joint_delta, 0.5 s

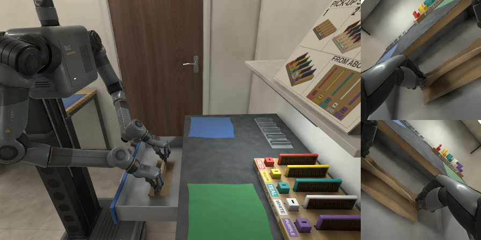R joints -22 18 -33 93 -39 -31 60, 412 -166 730, 16 0 -99, 99 0 16, 0, tips 16 40 124, 24 50 125, 6 51 125, -13 47 121. L joints 8 26 -71 86 -36 -56 94, 422 34 731, 16 0 -99, -99 0 -16, 0, tips 15 -43 125, 24 -54 126, 6 -53 125, -13 -48 121. Torso joints 759. Base. Camera 577 -812 1379, -6 89 -45, 100 4 -5

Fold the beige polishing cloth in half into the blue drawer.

R528521477502588452461500t505535482i498479490m500488494r500500500 L507490506496566496456500t507462481i498523489m500512494r499499500 B500500500
